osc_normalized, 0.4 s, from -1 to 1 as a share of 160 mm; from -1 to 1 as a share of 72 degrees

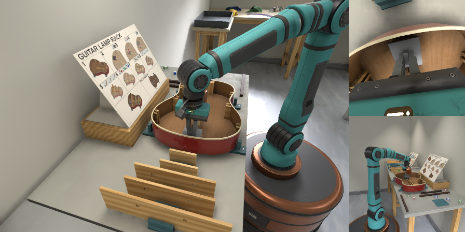R 575 220 53, 0 0 -100, 95 -31 0, 11. Camera 635 788 549, 0 -80 -60, -100 1 -2

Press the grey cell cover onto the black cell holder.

[-0.003, -0.001, -0.027, 0.000, 0.000, 0.000, 1.00]
